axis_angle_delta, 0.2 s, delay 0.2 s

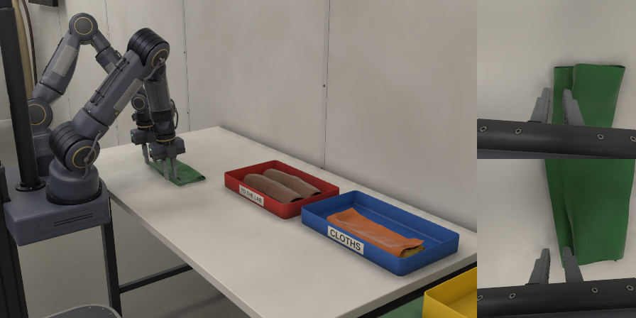R 406 -84 832, 8 0 -100, 99 -7 8, 19. L 420 106 832, 6 1 -100, 100 -7 6, 19. Base. Camera -367 -1709 1504, 51 79 -33, 84 -55 -2

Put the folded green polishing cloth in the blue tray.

right position: 0.2 -0.4 2.7; rotation: 0.02 0.38 -0.93 9.1; gripper: 3.7
left position: 0.2 0.3 2.7; rotation: 0.02 0.25 -0.97 8.7; gripper: 4.0
